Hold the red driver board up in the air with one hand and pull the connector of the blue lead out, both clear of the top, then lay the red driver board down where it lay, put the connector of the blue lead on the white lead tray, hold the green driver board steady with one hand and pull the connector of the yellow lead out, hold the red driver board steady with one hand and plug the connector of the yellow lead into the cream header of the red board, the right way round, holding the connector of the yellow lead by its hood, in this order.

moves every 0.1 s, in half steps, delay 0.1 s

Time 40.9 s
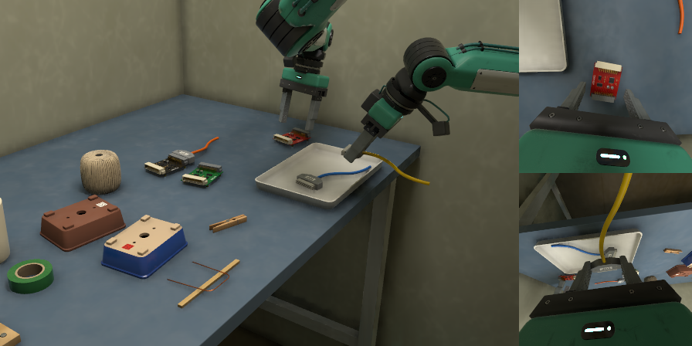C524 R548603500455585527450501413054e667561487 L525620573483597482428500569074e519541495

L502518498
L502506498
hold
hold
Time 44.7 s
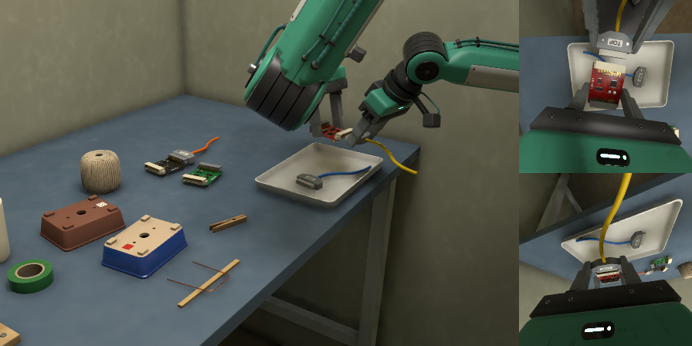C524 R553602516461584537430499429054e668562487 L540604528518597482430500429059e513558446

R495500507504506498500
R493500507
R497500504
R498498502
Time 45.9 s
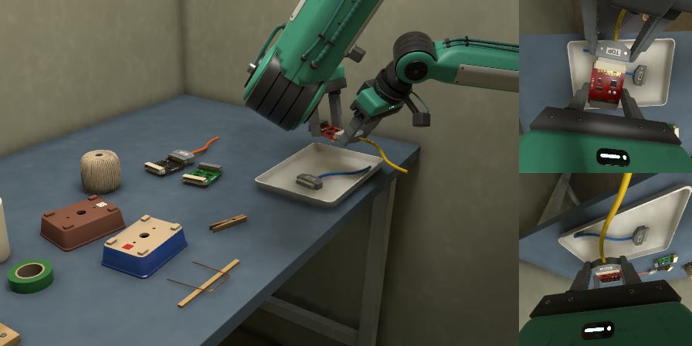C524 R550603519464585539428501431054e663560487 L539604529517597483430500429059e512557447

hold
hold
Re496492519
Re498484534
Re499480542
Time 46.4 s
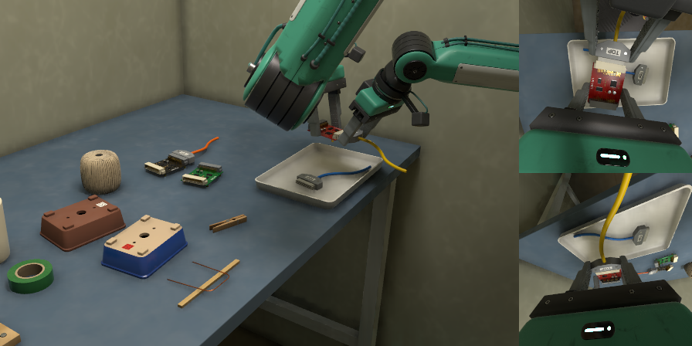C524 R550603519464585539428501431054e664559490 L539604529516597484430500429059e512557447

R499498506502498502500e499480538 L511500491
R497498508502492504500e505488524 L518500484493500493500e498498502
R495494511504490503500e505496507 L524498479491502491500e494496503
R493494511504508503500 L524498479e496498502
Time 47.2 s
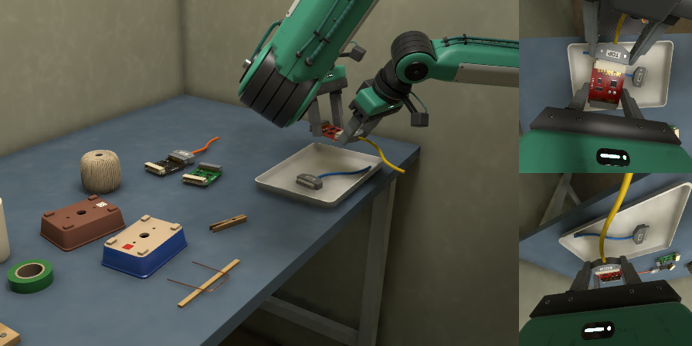C524 R550602519464584540427501431054e664558493 L539604528518597482429500429059e510556447

R490498515502516504500
R488498514504504503500 L516500482
R488498516504486503500 L516500482
R490498515504494503500 Le498500500
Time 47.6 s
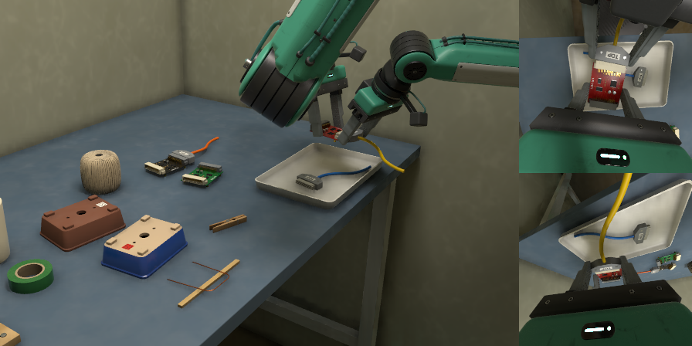C524 R550602520464584540427501432054e663558493 L540604528518597482429500429059e511556447

R490498515504506503500
L520500481e496496500
R490498513504502503500
R490498515504500503500
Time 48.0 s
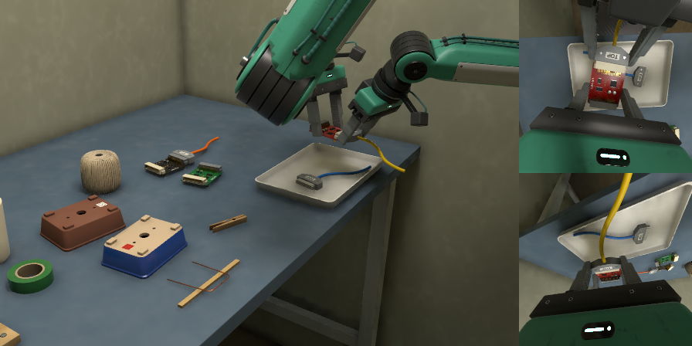C524 R550602520464584539428501431054e663557493 L539604528518597482429500429059e509555447

L522502483493500493500
hold
hold
R493498511 L516500486496500497500
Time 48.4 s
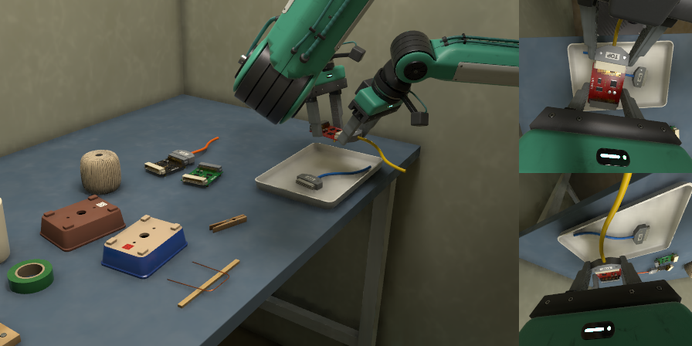C524 R550602520464584539428501431054e663557493 L540604528518597482429500429059e509555447

R498498504502500504500 L511498491498500498500
R500500500 L505498493
R504500498500500500500 L502498498500500500500
R505502495 L500498500
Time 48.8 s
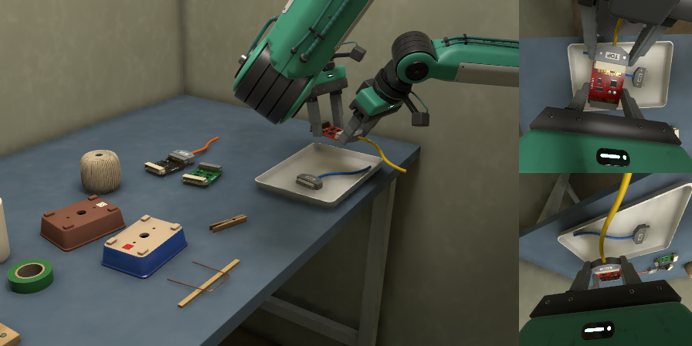C524 R550602520463584540428501431054e664558493 L540604528518597481429500429059e509555447

L498498500
R503500496
R502498498 L500496498
R502498500 L502496498500500500500
hold
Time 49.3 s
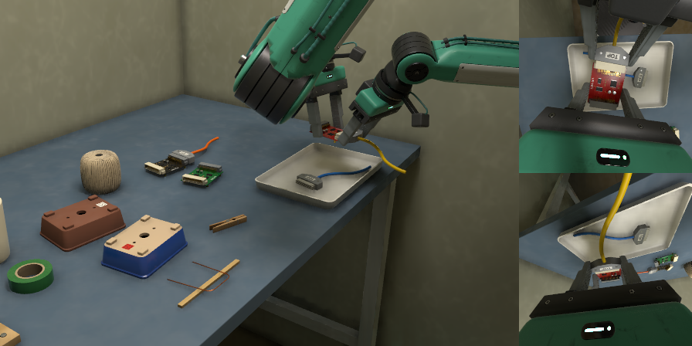C524 R550603520463584540428501430054e664558493 L540604528518597482430500429059e509555447

hold
R502500500500500502520
hold
R502498498
hold
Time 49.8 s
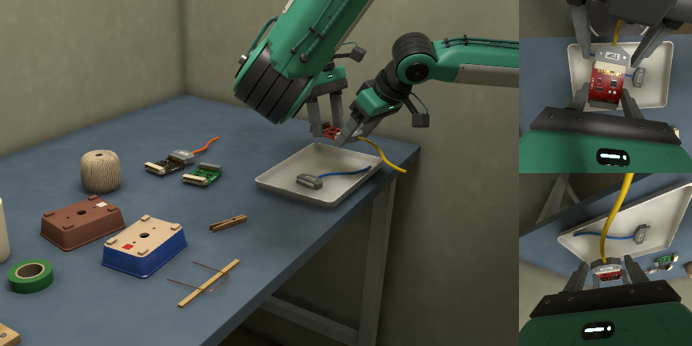C524 R550603520463584540428501430074e664558493 L540604528518597482429500429059e509555447

hold
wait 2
R507488493
R513476488 L502498500
R520458479e513500508 L500498504500506500500
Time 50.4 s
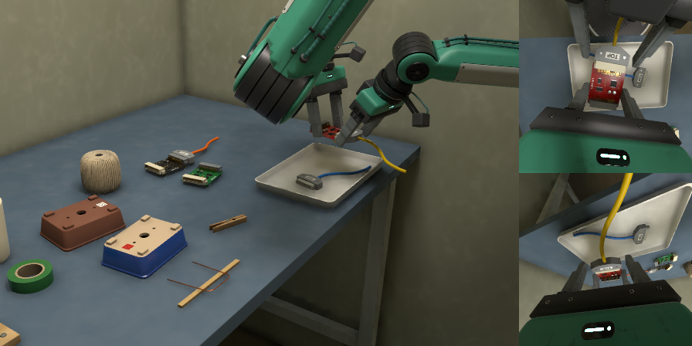C524 R550602519462584539428501430074e665558493 L540604528518597481429500429059e509555447

R527442473e515500510 L498498514500516500500
R531436470e517500506 L490500533500536500500
R529438470 L484504554500556500500
R523452477 L478506571500574500500
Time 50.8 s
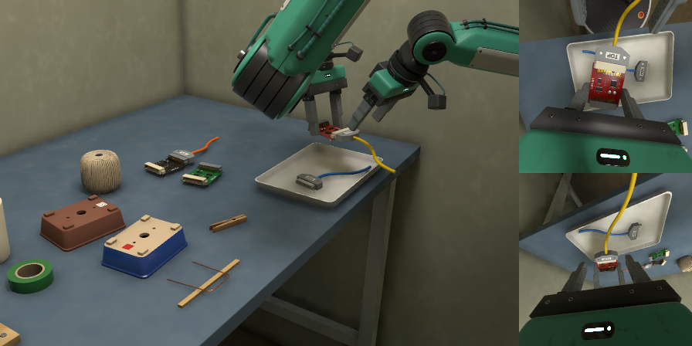C524 R556589513462584540428501430074e669558494 L538605533514596478417500444059e507552458

R516470486 L473506580500582500500
L472506586502586500500
R503494496 L472506586502588500500
L474506586502588500500
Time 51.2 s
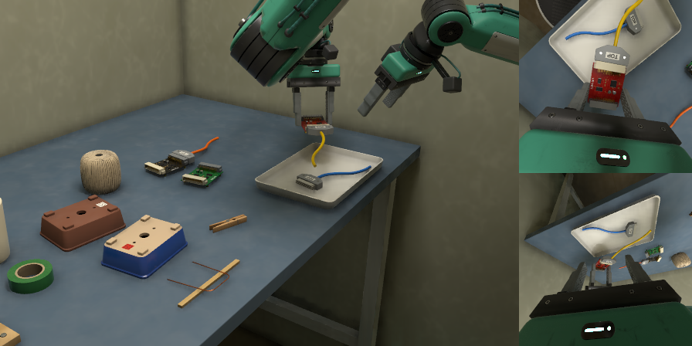C524 R558584511462584540428501430074e670559494 L533606549502596473400500494059e507547474

L474508586502584502500
L477516577502576502500
L483528562502562500500
L490544537502540500500
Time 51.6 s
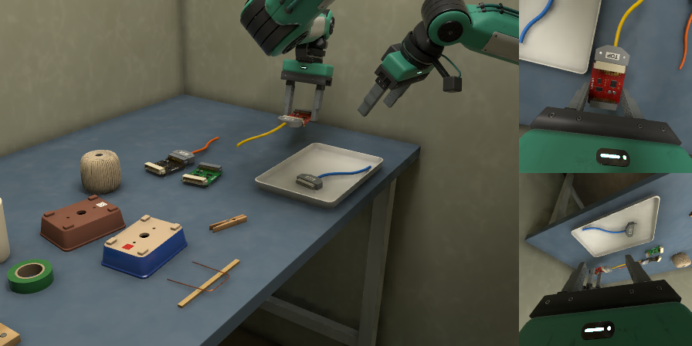C524 R558584511463584540428501430074e670559494 L527609567486596477416500554059e511539491

L498556518502520500500
L500554504502508502500
L502540498
L503524496
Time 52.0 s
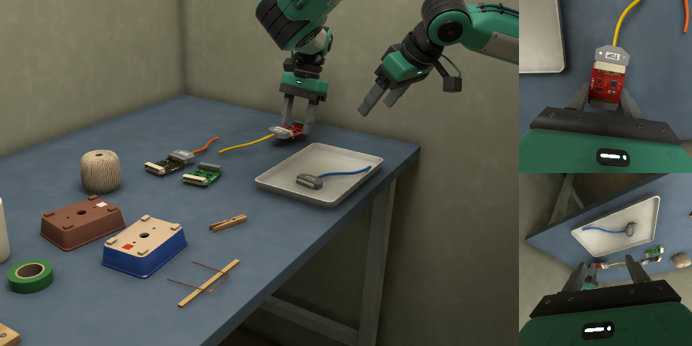C524 R558584511463584540428501430074e670559494 L525621573481596481428500569059e518539497

L504510498
hold
hold
hold
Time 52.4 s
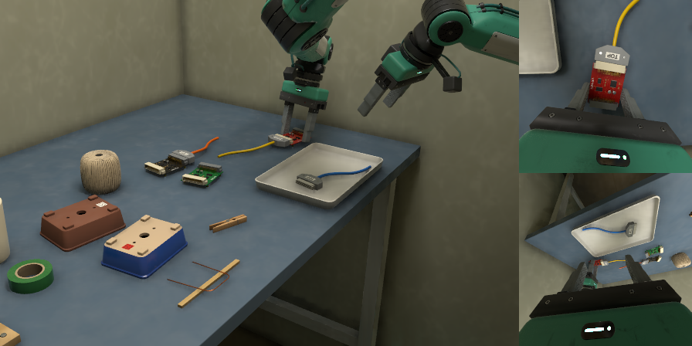C524 R558584511463584540428501430074e670559494 L525624573481596481428500569059e519539497

L502498498500500500515
hold
hold
hold
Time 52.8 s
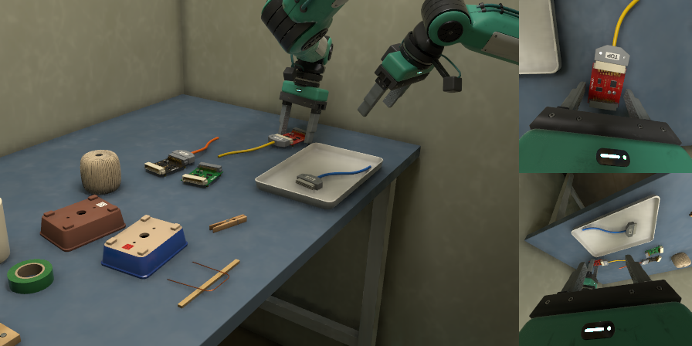C524 R558584511463584540428501430074e670559494 L525624573482596481428500569074e519540497

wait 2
L502484498
L502466498
L502442498
L502422496
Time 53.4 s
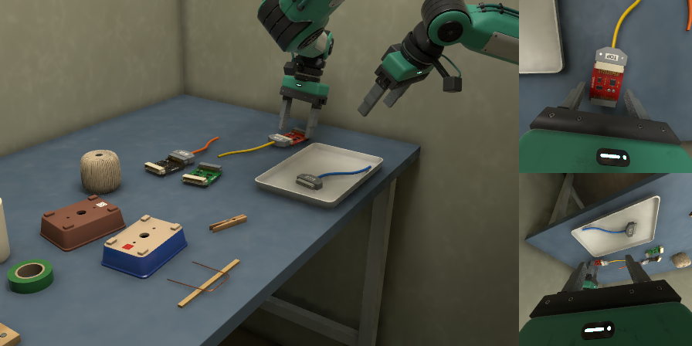C524 R558584511463584540428501430074e670559494 L525618573481596481428500569074e516538496

L502414498
L502418498
L502436498
L502458500
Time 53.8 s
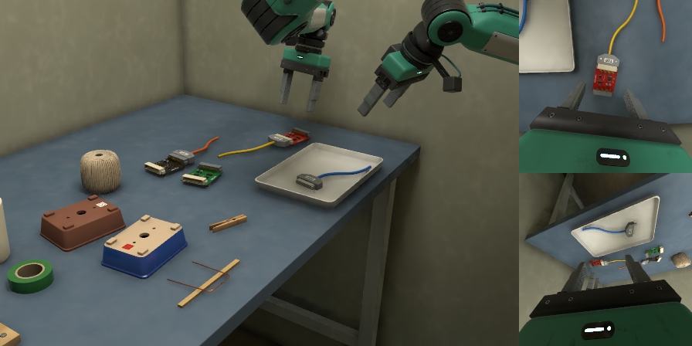C524 R558584511463584540428501430074e670559494 L525601573481597482428499570074e510535494

L502480500
L502492498
hold
hold
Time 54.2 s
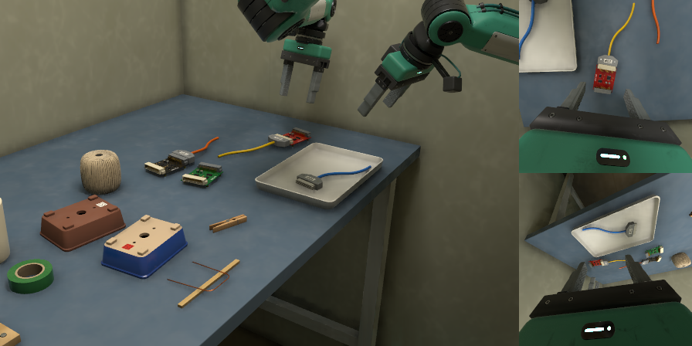C524 R558584511463584540428501430074e670559494 L525599573482596481428500569074e509535494

hold
hold
hold
hold
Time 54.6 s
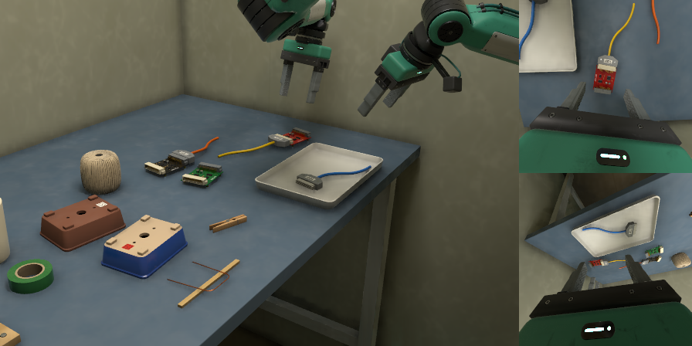C524 R558584511463584540428501430074e670559494 L525599573482596481428500569074e509535494

hold
hold
hold
hold
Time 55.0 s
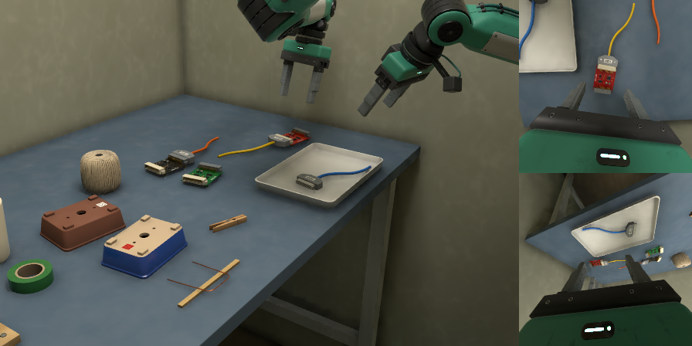C524 R558584511463584540428501430074e670559494 L525599573482596481428500569074e509535494

done
